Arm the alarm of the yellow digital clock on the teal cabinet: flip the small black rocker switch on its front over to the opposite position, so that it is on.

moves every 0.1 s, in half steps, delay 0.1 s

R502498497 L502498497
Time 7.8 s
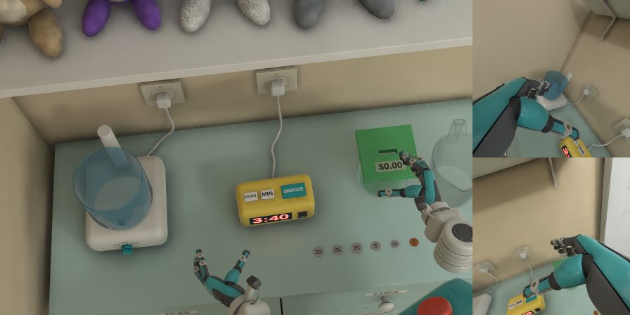C564 R542758367421537548553504585063t510492581i514569582m503570583r492570580l481569568e609763335 L472770339507529595600491496063t510508581i514431582m503430583r492430580l481431568e467796275

Lt500501500i500498500
Lt500505498i500493497m500496498r500498499
R503500499 Lt500511494i500488493m500490494r500493496l500496498
Lt499514491i500482488m500487492r500487492l499492494
Lt500512490i500489491m500488492r500486491l498488489
Li500492493m500490493r500491494l498488489
Li500496495r500494495
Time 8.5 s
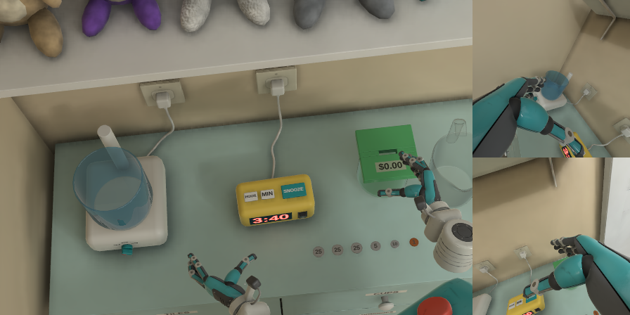C564 R542758367421537548553504585063t510492581i514569582m503570583r492570580l481569568e609763335 L472770339507529595600491496063t509521573i514415574m503418575r492418573l481425563e467796275

Li500498498m500497498
Ll500498498
Rt505502501i500502499m500501500
Rt524517500i501506497m500506499r500503499
Rt538538491i502516491m500515497r499509497l498503498
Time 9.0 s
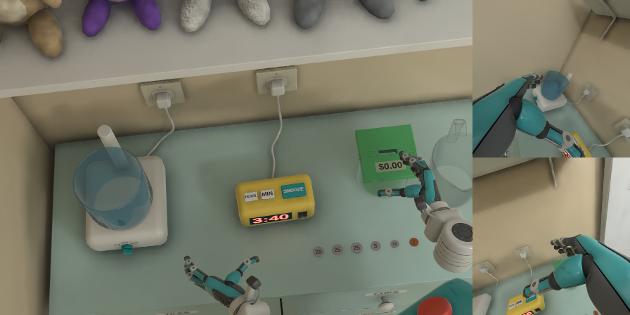C564 R542758367421537548553504585063t513493582i514570582m503570583r492570580l481569568e609763335 L472770339507529595600491496063t510524569i514412570m503412571r492412568l479417554e467796275

Rt533554478i503520486m500522492r498519490l496506496
Rt508559469i503518485m500523487r497520487l494511491
Rt492543474m500513491r498514489l494510490
Rt486522487i501505495m500507494r499506495l496504496
Rt492506498i500501500
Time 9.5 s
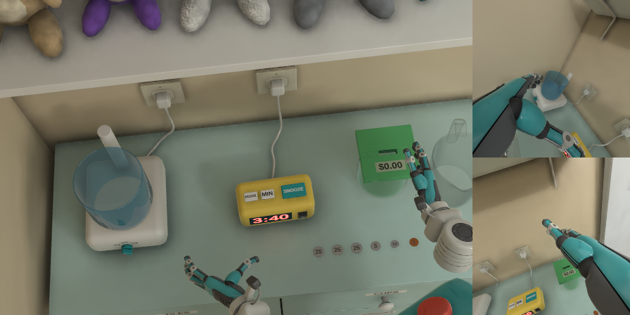C564 R542758367421537548553504585022t545564550i518593565m502598571r489593567l475579559e609763335 L472770339507529595600491496063t510524569i514412570m503412571r492412568l480417554e467796275

Rt496498505i501495505m500482511r500492506l499500499
Rt494493509i501486512m501445509r502461513l502483509
Rt488489511i502484512m501430483r504436495l508455504
Rt483488508i501484510m501449463r504443468l511448482
Rt488492504r503470460l507466468
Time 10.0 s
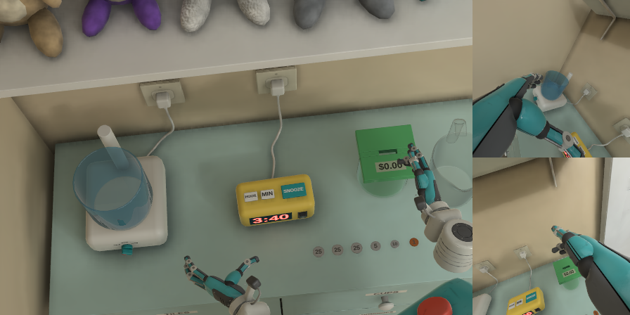C564 R542758367421537548553504585000t534560559i519583575m503546579r491555579l478559569e609763335 L472770339507529595600491496063t510524569i514412570m503412571r492412568l480417554e467796275

Rt494496501l505489474
Rt499498500m500500495
Rm500500496l501500496
R500506496503498495500m500501497l500501497 L505504503498504503500
R496520495508492484500l500500499 L508512514496512507500
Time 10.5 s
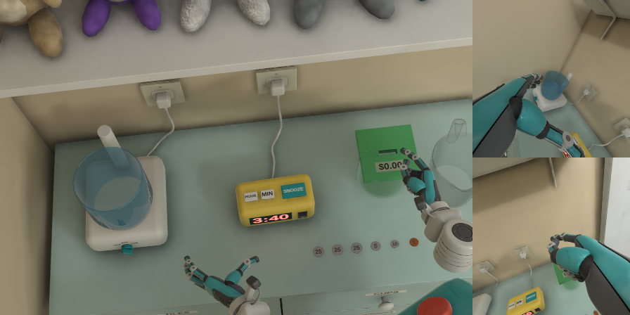C564 R542758367421537548553504585000t522552562i519573580m504526544r494525539l486524538e609763335 L472770339507529595600491496063t510524569i514412570m503412571r492412568l480417554e467796275

R491536492513488472500t499499500l500500499 L511520524493520512500
R486548489517484461500 L516528531490528515500
R482554484520480456500 L522534537487532518500
R480558483520480456500 L524536537487534518500
R479560480520480456500 L527538536488534519500
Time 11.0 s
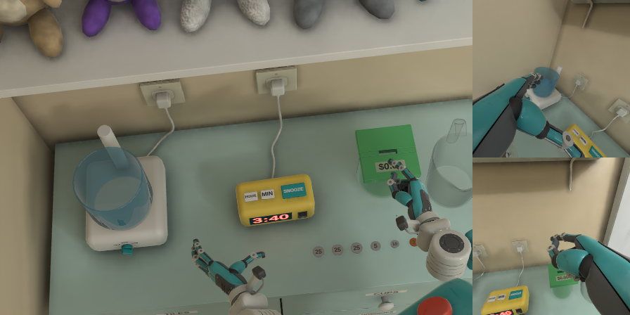C564 R539769365427552545541480589000t521551562i519573580m504527542r494525539l486524536e608764336 L475777346521538590597501477063t510524569i514412570m503412571r492412568l480417554e467798275

R479560480520480456500 L527538536488534519500
R479560480520480456500 L529538537487532518500
R479562477520480453500 L530538535487532518500
R477562476520480453500 L533538535487534518500
R478562479520482456500 L533540535488534519500
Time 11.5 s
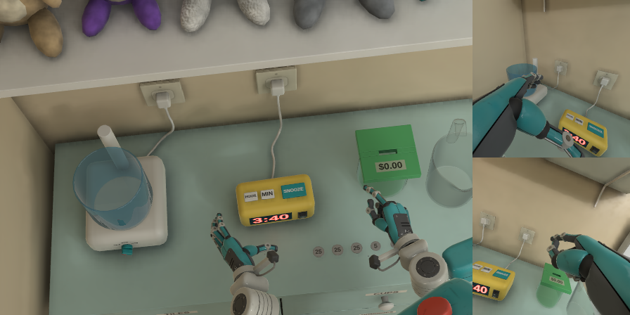C564 R533788359447572545506451587000t521551562i519573580m504527542r494525539l486524536e601766338 L483789357541555573583512445063t510524569i514412570m503412571r492412568l480417554e466794277

R478562479520482456500 L533540535488532519500
R478560479520480456500 L533540535487532518500
R479560480520480456500 L532540532487532518500
R481560481519480455500 L532540532488532519500
R482560484519480455500 L531540534488534519500
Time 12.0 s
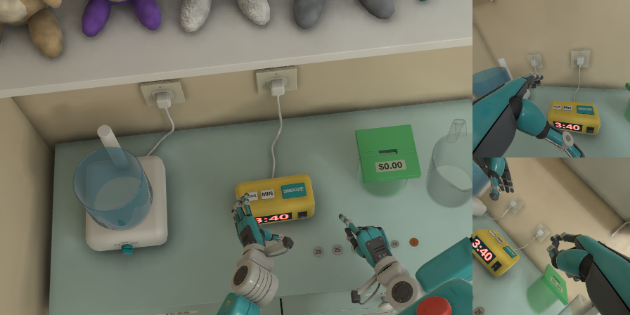C564 R527803355468580551473440575000t521551562i519573580m504527542r494525539l486524536e591767338 L491800366549569554562516423063t510524569i514412570m503412571r492412568l480417554e465786283

R481558486520480456500e454518497 L531540534487534518500
R482556491520482456500e461534502 L529540532487532518500
R484556492522482454500e469548504 L526540533487532518500e525462565
R486556496522480454500e475550503 L524540534488532519500
R487554499519480455500e475542498 L522540533488532519500e534488571
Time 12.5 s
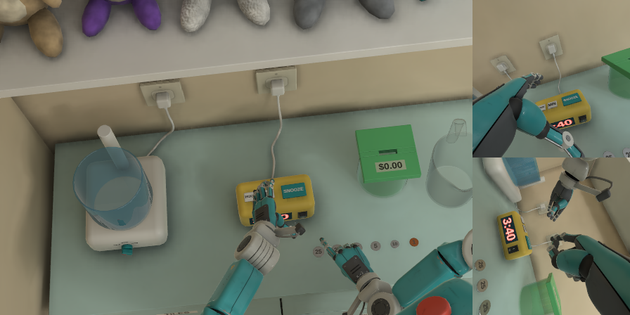C564 R523819353491577563437447557000t521551562i519573580m504527542r494525539l486524536e580774338 L498811375549582529533513407063t510524569i514412570m503412571r492412568l480417554e469773298

R486552503519480455500e471526494 L519538531488532519500
R487550509520480456500 L517538530488534519500
R493542512518482460500 L514536527488532516500
R496536514515486465500 L511532524489528514500e530528547
R497528512513488472500e485516493 L508524517493522512500e530516538
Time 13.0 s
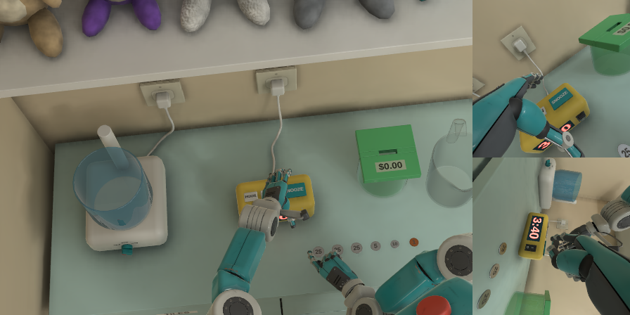C564 R519832355508565576411470535000t521551562i519573580m504527542r494525539l486524536e572780336 L502822383540591506503505400063t510524569i514412570m503412571r492412568l480417554e476776313

R499520509510490480500e492516497 L505516510495516508500e526510530
R501510506506494487500 L504508505497510505500
hold
hold
hold
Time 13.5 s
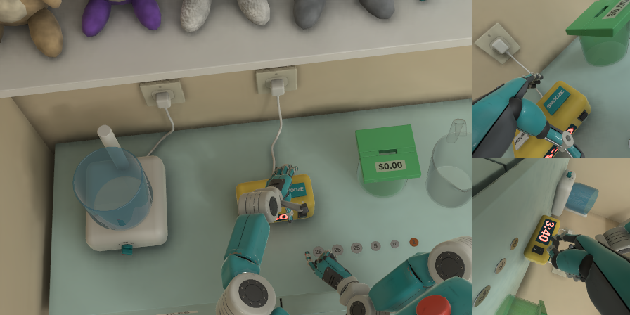C564 R519837358513558581405484526000t521551562i519573580m504527542r494525539l486524536e570782335 L502827387534594496490500401063t510524569i514412570m503412571r492412568l480417554e481778319

hold
hold
R504498498 L504496493
R505498496
hold
L503498495
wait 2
R501496498
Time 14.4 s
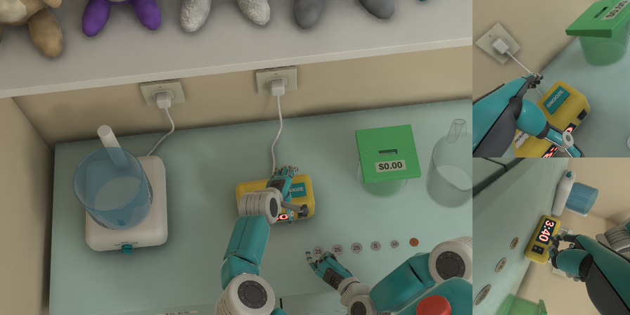C564 R519837358513558581405483527000t521551562i519573580m504527542r494525539l486524536e570782335 L502826386534594496490500400063t510524569i514412570m503412571r492412568l480417554e481778319

L503496495
Re505506503 Le502508501
Re506510506 Le500516500
Re507512507 L504496498e500520500
Re508510505 Le498520499
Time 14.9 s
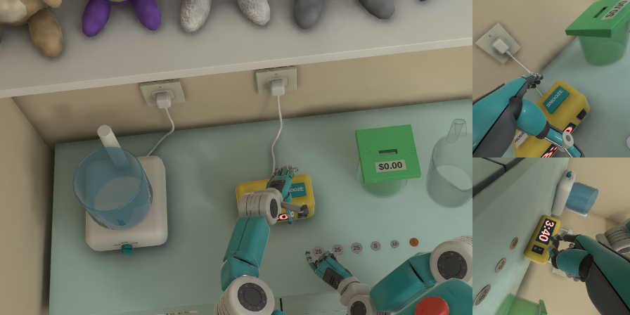C564 R519837358513558581405484527000t521551562i519573580m504527542r494525539l486524536e571784336 L502826386534594496490500400063t510524569i514412570m503412571r492412568l480417554e480780318

Re507510504 Le500520500
Re508514505 Le500524500
Re508514505 Le500524500
R503498499e507512504 L502498497e501520503
Re503510502 Le502514504
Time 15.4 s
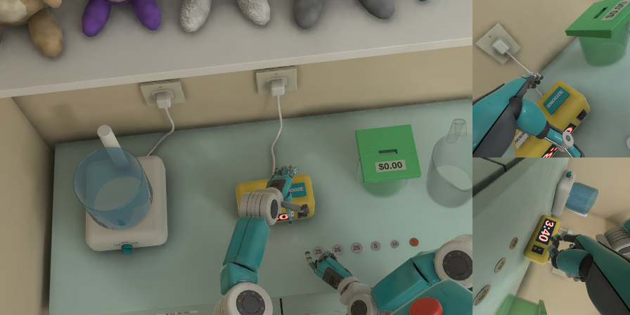C564 R519836358513558581405484527000t521551562i519573580m504527542r494525539l486524536e573786337 L502826386534594496490500400063t510524569i514412570m503412571r492412568l480417554e480784317

hold
hold
hold
hold
R501504513e509514508 L503500514
R502508527e515530514 L505502529
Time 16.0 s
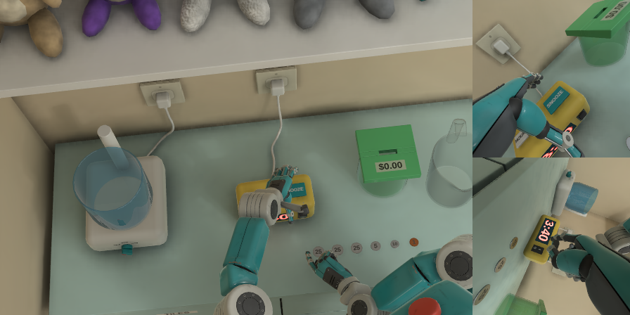C564 R519836358513558581405483527000t521551562i519573580m504527542r494525539l486524536e573787337 L502826386534594496490500400063t510524569i514412570m503412571r492412568l480417554e479785317

R503512537e518536516 L506514532
R502512539 L505526522
R500512538e517536511 L504536509
R500510538e519544512 L502540501
R501508532e512534507 L502534497
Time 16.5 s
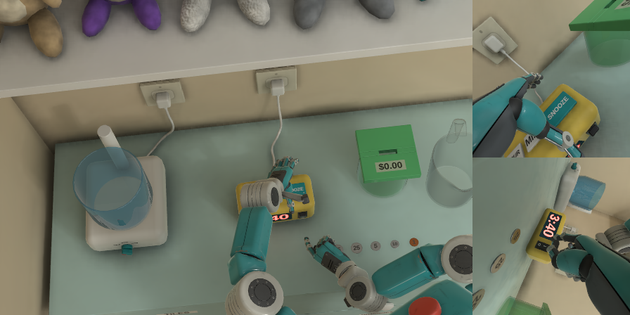C564 R519839367513558581405484527000t521551562i519573580m504527542r494525539l486524536e577794340 L503831393534594496490500401063t510524569i514412570m503412571r492412568l480417554e484789323

R502506523 L503526495
R503502511 L503512495
Lt501500500
L502500497
hold
